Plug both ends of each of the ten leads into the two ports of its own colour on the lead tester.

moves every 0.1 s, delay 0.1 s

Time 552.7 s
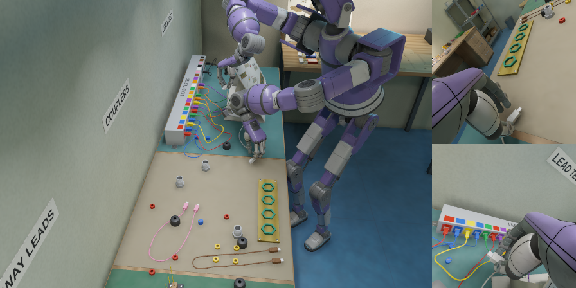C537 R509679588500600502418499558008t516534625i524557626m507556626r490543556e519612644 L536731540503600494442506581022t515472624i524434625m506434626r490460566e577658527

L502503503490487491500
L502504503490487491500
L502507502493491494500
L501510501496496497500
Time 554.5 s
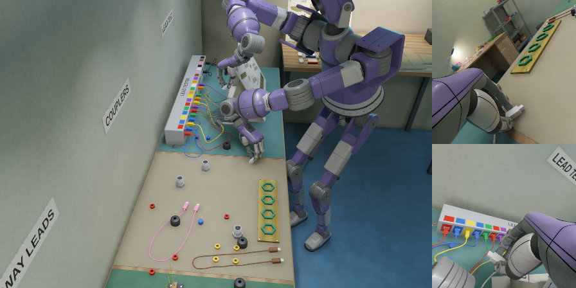C537 R509679588500600502418499558008t516534625i524557626m506556626r490543556e519612644 L537736540517597482431524568007t515465625i524442626m506445626r490460566e573665542

Lt501491497i499505498m500502498r500500499
Lt502485496i498508498m500505497r500500497
R501499499 L500500500t502483494i498509497m499507497
R504493498500498500500 L499494500499499499500t502485495r500500497e497493503
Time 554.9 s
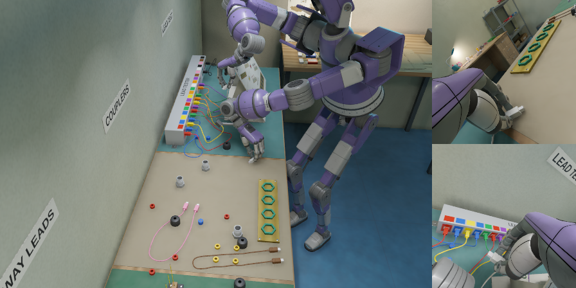C537 R509679588500600502418499558008t516534625i524557626m506556626r490543556e519612644 L537736540517597482431525568003t514462624i524442626m507447625r490459564e573665542

R508486497500496500500 L499487499498499499500m499506497r500500497e495486502
R510482497500494500500 L499478499e495478497
R510482497500494500500 L501471498499501500500r500500497e497472490
R506489497 L505464494500503501500r500499497e501464479
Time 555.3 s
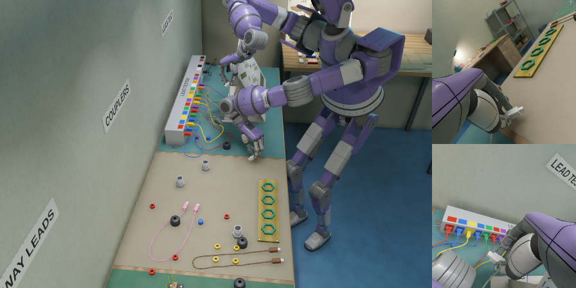C537 R512674587500600502415499553008t516534625i524557626m506556626r490543556e521608645 L536729540518596481431526567002t513462624i523442626m506447625r490459560e571657541

L510458489502507501500e507458468
L516453483504512502500e516450458
L522450477505516503500r500499498e523434459
L527449473506518504500e532430460
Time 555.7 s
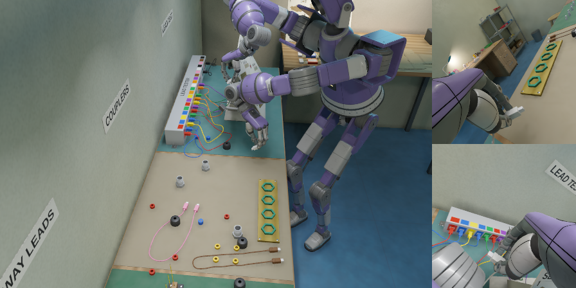C537 R513672587500600502414499551008t516534625i524557626m506556626r490543556e521608644 L541712535513598482439522576002t513462624i523442626m506447625r490458558e577636525

L528449473507518503500e541439462
L527449472507518502500e548443466
L526449472507518502500e553448472
L526452474507518501500e559458473
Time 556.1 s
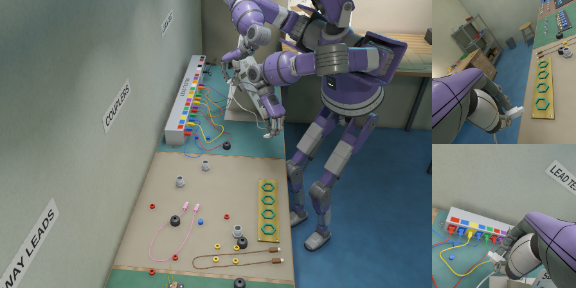C537 R513672586500600502414499551008t516534625i524557626m506556626r490543556e521608644 L552691524504599489460512591002t513462624i523442626m506447625r490458556e596612511

L524452475506518501500e561472473
L519464480505514501500e550489477
R500500500 L513474485503509500500e536497483
L506488493501504500500e516499493
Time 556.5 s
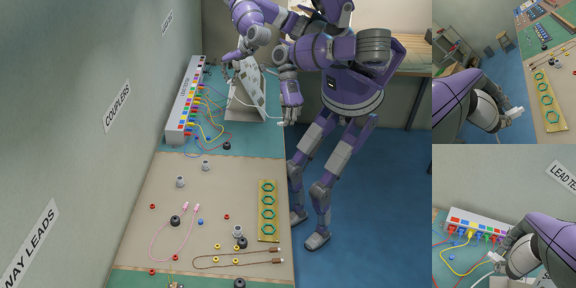C537 R513672587500600502414499551008t516534625i524557626m506556626r490543556e521608645 L561674515500600497482503598002t513462624i523442626m506447625r490458556e617605502

hold
Rt500520493
hold
hold
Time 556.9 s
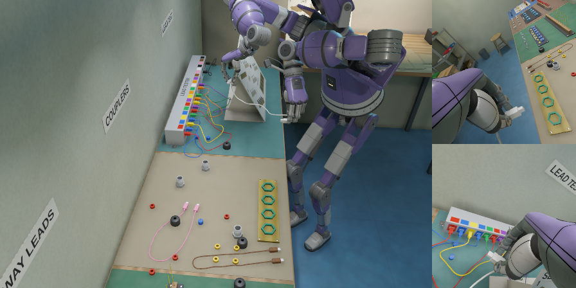C537 R513672587500600502414499551008t515534625i524557625m506556626r490543556e521608644 L562672514500600497484503599002t513462624i523442626m506447625r490458556e618604501

hold
B500499499
B500497495
B501493488
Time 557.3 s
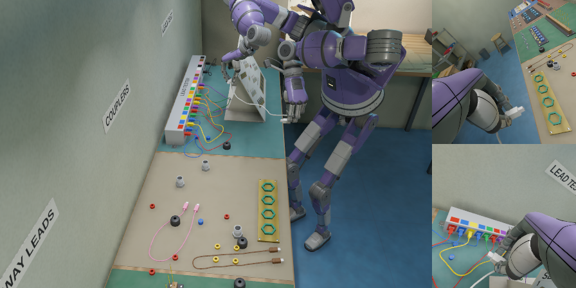C537 R513672587500600502414499551008t515534625i524557625m506556626r490543556e521608645 L561672514500600497484503599002t513462624i523442626m506447625r490458556e617604502

B502487478
B503482469
B503477462
B503473454
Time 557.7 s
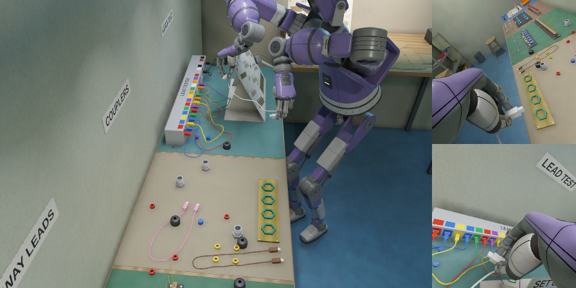C537 R506672602500600502419499558008t515534625i524557625m506556626r490543556e519608659 L549672525499600497492503600002t513462624i523442626m506447625r490458556e604604508

B504469448
B504465442
B504463440
B504462436
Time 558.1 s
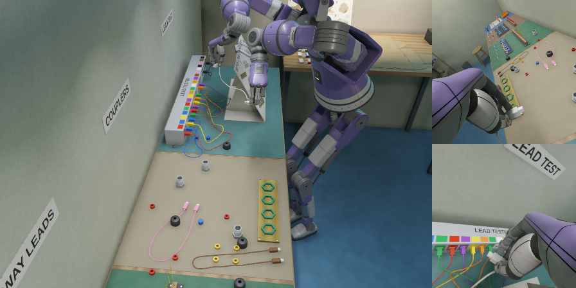C537 R497672633500600502429499570008t515534625i524557625m506556626r490543556e519608687 L527672550499600497508503600002t513462624i523442626m506447625r490458556e579604525

B504461434
B504461433
B504462436
B503463437
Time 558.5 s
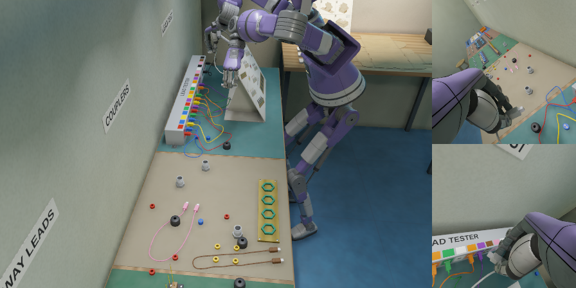C537 R494672671501600501443499582008t515534625i524557625m506556626r490543556e525608720 L507672584499600497527503596002t513462624i523442626m506447625r490458556e553604549

B503464440
B504466444
B504470449
B503473455
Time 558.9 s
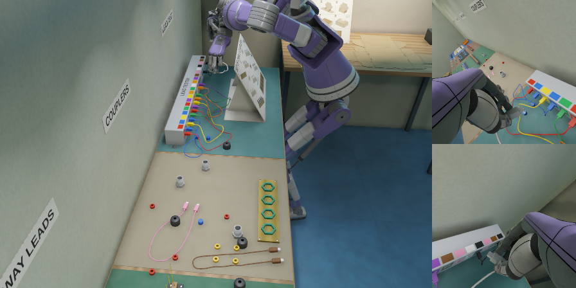C537 R496672704501600501458499591008t515534625i524557625m506556626r490543556e535608747 L495672616498600497542503591002t513462624i523442626m506447625r490458556e535604574

B502478463
B502483472
B502488479
B501493488
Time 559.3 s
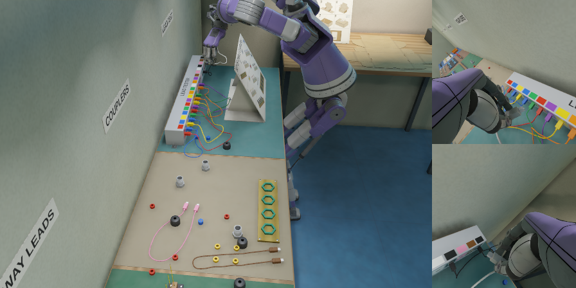C537 R500672721501600501466499594008t515534625i524557625m506556626r490543556e543608761 L492672634498600498550503587002t513462624i523442626m506447625r490458556e527604589

hold
hold
hold
hold
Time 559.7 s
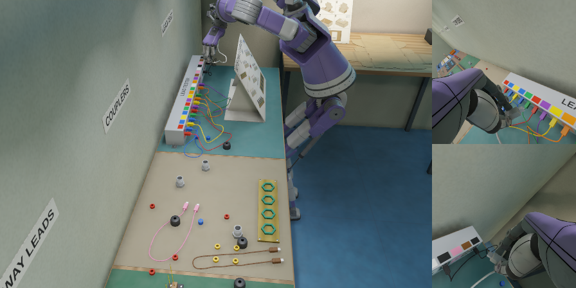C537 R501672722501600501466499594008t515534625i524557625m506556626r490543556e543608762 L491672635498600498550503586002t513462624i523442626m506447625r490458556e527604589

hold
hold
hold
R498507497500502500500 L499507499500502500500
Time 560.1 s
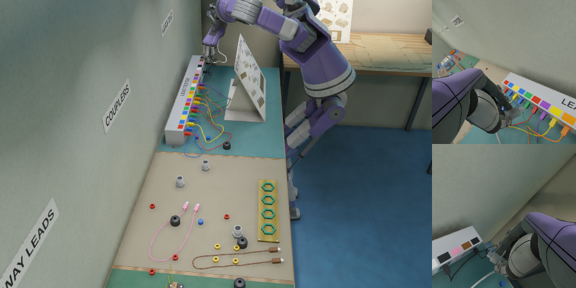C537 R500672722501600501466499594008t515534625i524557625m506556626r490543556e543608762 L491672635498600498550503586002t513462624i523442626m506447625r490458556e527604589

R495517495500505500500 L498517499500505500500t504482493i498512496m500508496r500499500
R491531490500509500500 L495533498500509500500t504481493
R488541486500513500500 L494544498500511500500
R487549484500515500500e471525472 L494550498500513500500t503481492e490524497
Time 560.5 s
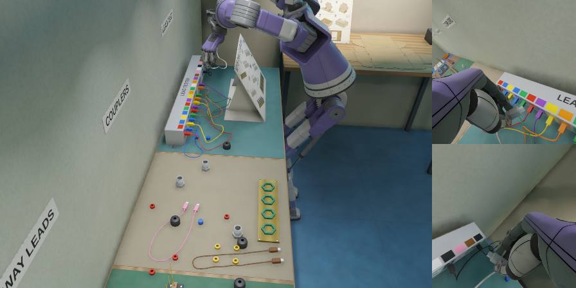C537 R497683718501600501478499598008t515534625i524557625m506556626r490543556e536613756 L490684634498600498559503580001t514461624i524442626m507447625r490457556e524610588

R486551484500516500500e473528471 L494548498501513500500t503481492i498513495m499509495e492522497
R487552484500516500500e475533471 L495538498501511500500
R487551484500515501500e479535472 L497525498500507500500e496517494
R489546487500512501500e484532476 L498511499e497512497
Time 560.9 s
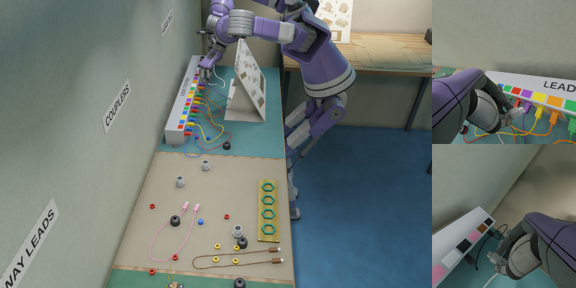C537 R492704712502600501500499600008t515534625i524557625m506556626r490543556e526626744 L488700634498600499571503570001t514461624i525442626m508447625r490457556e521618587

R492543490500509501500e488529479 L500504500500501500500
R496537495500505500500t502520493
R498532498499502500500
R498526500
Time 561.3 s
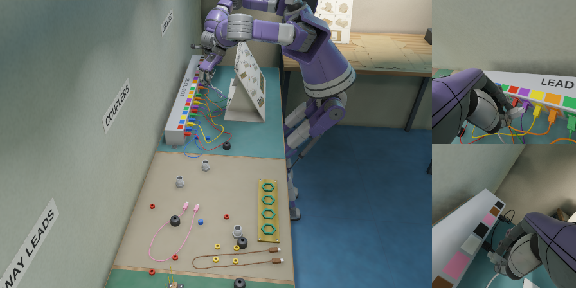C537 R489720709502600501509499600008t515534625i524557625m506556626r490543556e522637738 L488701634498600499572503570001t514461624i525442626m508447625r490457556e521620586

R498523500
R497513500
R497505500
L500500500
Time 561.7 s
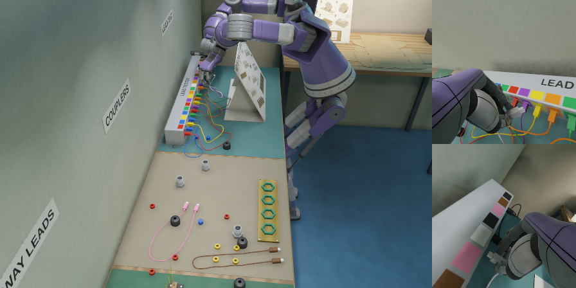C537 R488726709502600501509499600008t515534625i524557625m506556626r490543556e521641736 L488701634498600499572503570001t514460624i525442626m508447625r490457556e521620586

hold
hold
R499500500
R498500501500501501500
R496501501
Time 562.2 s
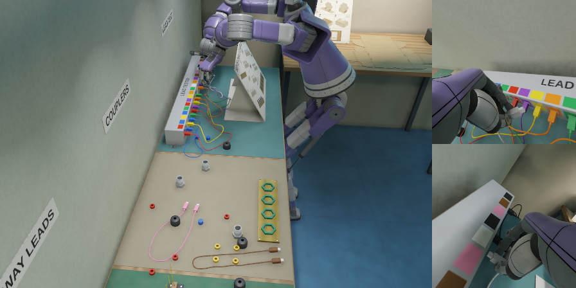C537 R488726709501600501509499600008t515534625i524557625m506556626r490543556e521641736 L488701634498600499572503570001t514460624i525442626m508447625r490457556e521620586

R495501501500501501500
R494501500500501501500
R494501500500501502500
R496502500500500506500
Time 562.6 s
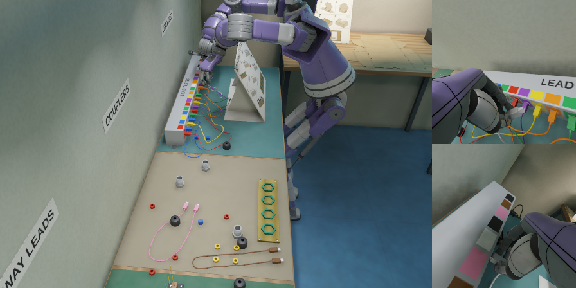C537 R486726710499600501511500599008t515534625i524557625m506556626r490543556e521642736 L488701634498600499572503570001t514460624i525442626m508447625r490457556e521620586

R497502501501500510500
R497502501501500510500
R497501500500500507500
hold
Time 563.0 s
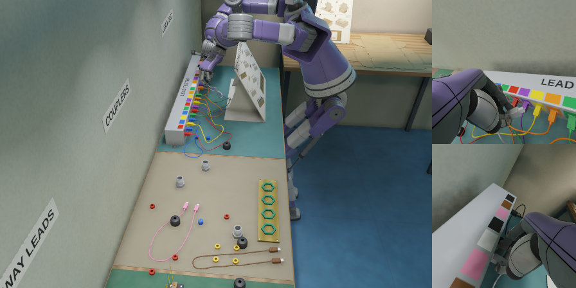C537 R485727710488599501511500599007t514534625i523557625m506556626r490543556e522642737 L488701634498600499572503570001t514460624i525442626m508447625r490457556e521620586

hold
R495500501500500499500t504523491i498489495m499488494
R493499501500500497500t505527489i498487494m499487493
R489498501500500494500t505528488m499486493
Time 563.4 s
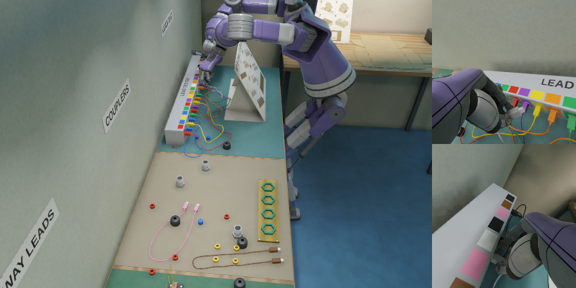C537 R485727710490599501511500599007t514534624i524556625m506556626r490543556e522642736 L488701634498600499572503570001t514460624i525442626m508447625r490457556e521620586

R487497502499500493500
R487498501499500494500i497488495m500487493
R488498501499500496500e500509499
Rt506529488i497487495m500485492e500507500
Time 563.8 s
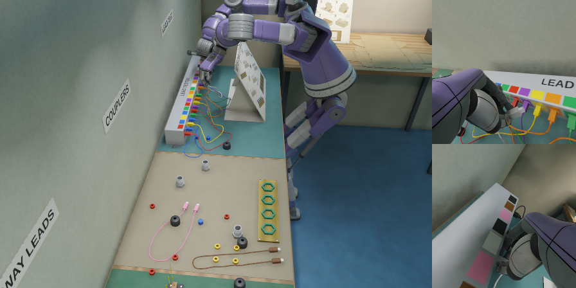C537 R483726710500600501511500599007t512535624i523556625m506557626r490543556e521644735 L488700634498600499572503570001t513460624i525442626m508447625r490457556e521620586

hold
R490500501500499501500
hold
hold
R492500501t506522492i499490496m500489494
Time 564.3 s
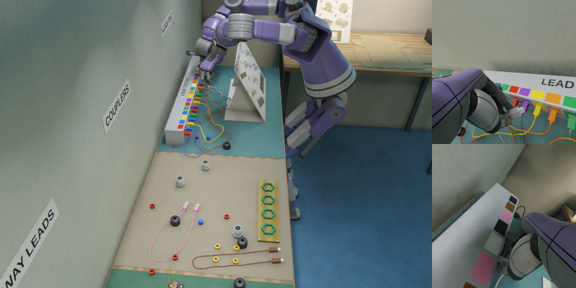C537 R483726710500600501512499599007t510535624i522556625m506557626r490543556e521645735 L488700634498600499572503570001t513460624i525442626m508447625r490457556e521620586

R493500501t502508498i500496499m500496498
R497500501t500499500i500501500m500501500
R501500500t500499500i500501500
R505501499t501498500i500502500m500501500
R508502499t501498500i500502500m500502500
